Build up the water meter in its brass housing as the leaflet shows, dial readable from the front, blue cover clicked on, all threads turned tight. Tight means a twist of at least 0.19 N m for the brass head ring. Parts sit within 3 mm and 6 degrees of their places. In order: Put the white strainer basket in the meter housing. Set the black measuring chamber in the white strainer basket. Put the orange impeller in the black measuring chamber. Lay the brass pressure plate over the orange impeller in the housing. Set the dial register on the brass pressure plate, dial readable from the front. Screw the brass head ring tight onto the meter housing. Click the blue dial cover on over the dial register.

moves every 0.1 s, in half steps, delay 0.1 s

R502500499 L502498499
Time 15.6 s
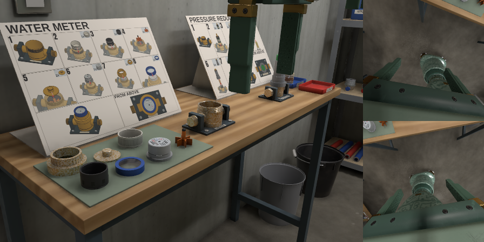C520 R584504415500600500562500579110e641465454 L525524345500600499562500578110e519486275

B501500499
B504499496
R500498500 L500500500 B509497492
B513496488
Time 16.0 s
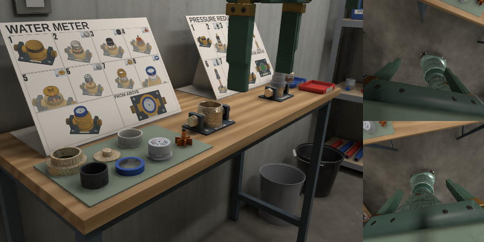C520 R584504416500600500562500578110e642465455 L524523346500600500563500578110e518486276

B516495484
B518494481
B521493480
B522493479
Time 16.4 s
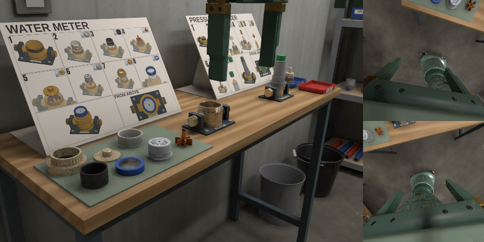C520 R584504426500600500566500575110e643465461 L521523359500600499567500574110e512486288

B522493478
B522493478
B521493480
B519494482
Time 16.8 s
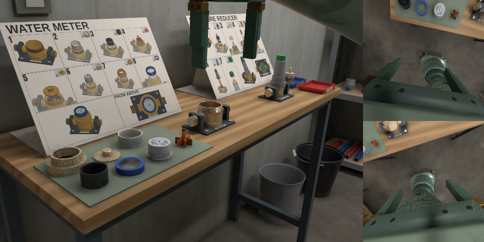C520 R584504438500600500571500570110e646465469 L517523376500600499572500570110e504486305

B517495484
B513496487
B509497491
B505498495
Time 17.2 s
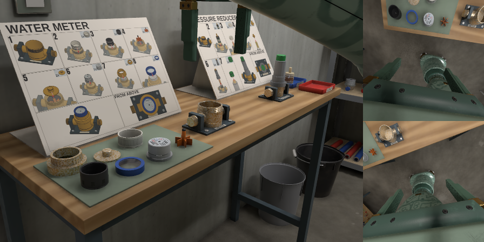C520 R585504447500600500574500567110e649465476 L515524388500600499575500567110e498486319

hold
hold
hold
hold
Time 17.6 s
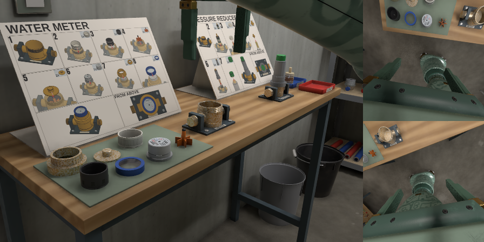C520 R585504448500600500575500567110e649465477 L515523389500600499575500566110e497486321

hold
L489510509500498500460
L476522521503498501460
L458538538503498501460
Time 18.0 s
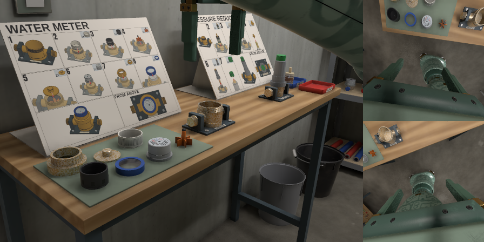C520 R586504448500600500575500567110e649465477 L514525391500600500575500567083e497486322

L444548549500496500460
L438556555500496500460
L437558556501496502483
L437556556501496502500
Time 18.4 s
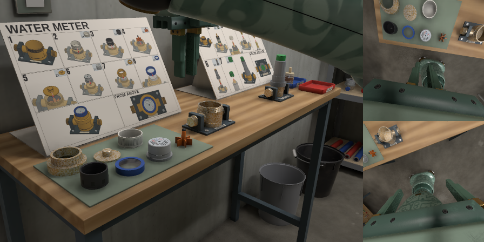C520 R585504448500600500575500567110e649465477 L501536401501600500573500568013e494492329

L437556556501496502500
L435556558501496502500
L435556558502496503500
L438558555502496503500
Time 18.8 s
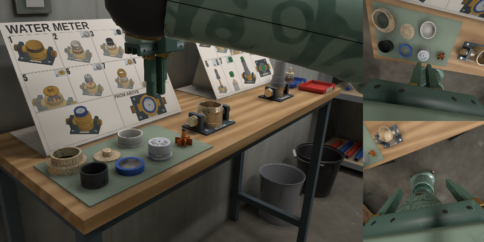C520 R585504448500600500575500567110e649465477 L487549414501600499571500571013e492499341

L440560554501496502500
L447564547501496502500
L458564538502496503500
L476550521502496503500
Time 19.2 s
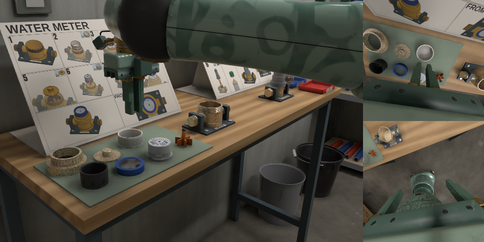C520 R585504448500600500575500567110e649465477 L475563425501600499568500573013e493508354

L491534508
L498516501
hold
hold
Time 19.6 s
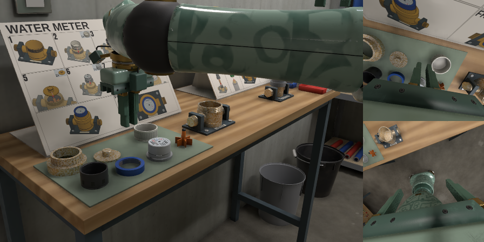C520 R585504448500600500575500567110e649465477 L473570427500600500568500574013e494512358

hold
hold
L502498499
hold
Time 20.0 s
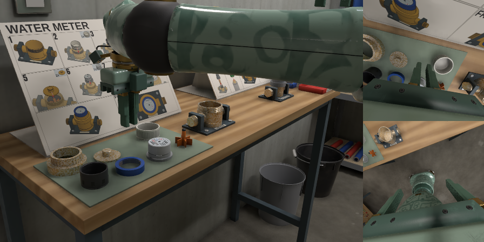C520 R585504448500600500575500567110e649465477 L473570427499600500568500574013e494512357

hold
L509500511
L521502524
L535504539
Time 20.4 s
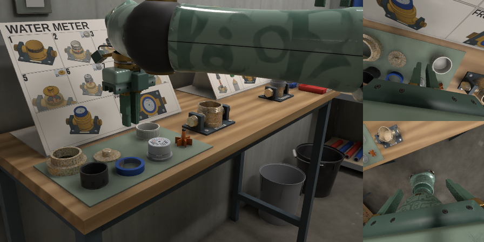C520 R585504448500600500575500567110e649465477 L474570428499600500568500574013e494512358

L541504547
L533504538
L523504523
L512508511
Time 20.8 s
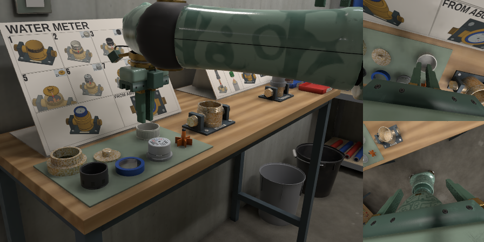C520 R585504448500600500575500567110e649465477 L481571437499600500567501574013e497513366

L504514502
L500520500
L500522500
L500518500
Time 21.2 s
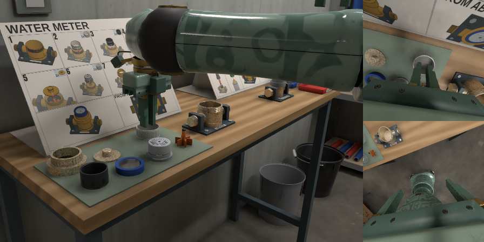C520 R585504448500600500575500567110e649465477 L482575438499600500567500574013e498514367

L502514499
L502508499
L499502498500500500518
hold
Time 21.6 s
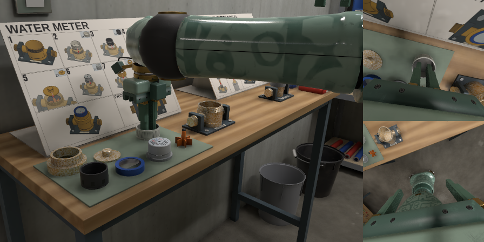C520 R585504448500600500575500567110e649465477 L482578438499600500568500574013e498516367

hold
hold
hold
hold
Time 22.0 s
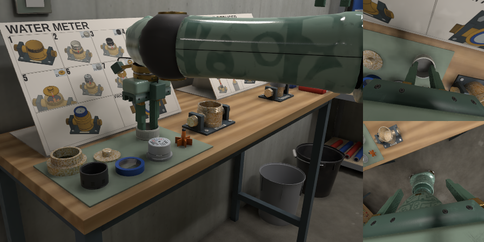C520 R585504448500600500575500567110e649465477 L482578438500600500568500574028e498516367

L502482499
L503462501
L509436503
L520420508
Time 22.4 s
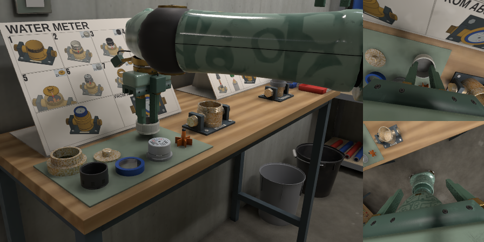C520 R585504448500600500575500567110e649465477 L482572438500600500567500574028e498514367

L540426521
L562444536
L576470546
L583490548
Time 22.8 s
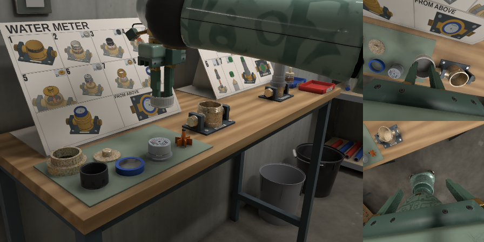C520 R585504448500600500575500567110e649465477 L493558444499600500568500574028e500506371

L585500549
L584502550
L579500546
L570500540
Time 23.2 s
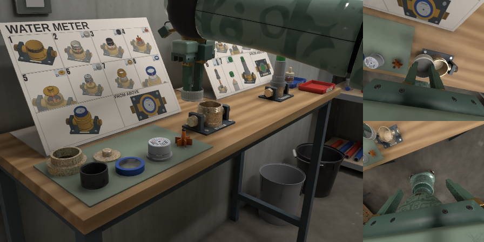C520 R585504448500600500575500567110e649465477 L511558455499600500567501574028e507504382

L550500529
L531500518502500499500
L516498509
hold
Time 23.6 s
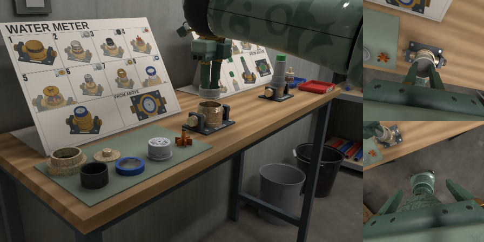C520 R585504448500600500575500567110e649465477 L521558461500600500567500574028e513504389

hold
hold
L501506497
L502516496
